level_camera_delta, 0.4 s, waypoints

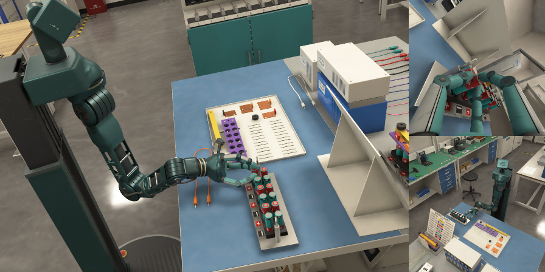R 15 789 915, 96 2 -26, -22 -50 -84, 16, tips 0 -17 152, 11 6 151, -17 10 152. Base. Camera 880, -10 57 82, 98 18 0

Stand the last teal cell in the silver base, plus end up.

R500511500500500498485t499509496i497499499m510491494
